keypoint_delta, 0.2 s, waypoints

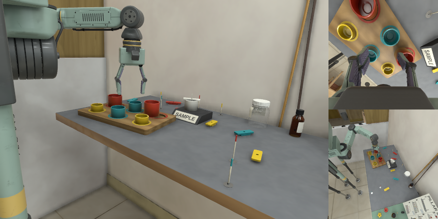R -113 164 821, -1 100 0, 96 1 28, 74. Base. Camera 273, 2 27 96, 100 -6 0

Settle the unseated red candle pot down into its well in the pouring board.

R547501493501501501501499501 B500500500
